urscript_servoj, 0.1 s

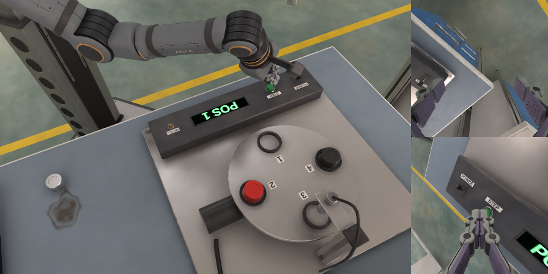R joints 38 -12 69 16 -89 -157, 652 -25 105, 26 45 -86, -19 -85 -50, 0. L joints 56 0 60 0 -116 0, 641 217 186, 0 0 -100, 0 100 0, 106. Torso joints 722. Camera 708 -563 664, -23 48 -85, 93 37 -4
servoj([0.6696, -0.2039, 1.2002, 0.2710, -1.5464, -2.7418]) # right
rq_move(255) # right
servoj([0.9781, 0.0006, 1.0441, -0.0001, -2.0203, 0.0007]) # left
rq_move(0) # left
set_torso([0.722])

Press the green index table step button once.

servoj([0.6586, -0.2206, 1.1585, 0.2549, -1.4938, -2.7512]) # right
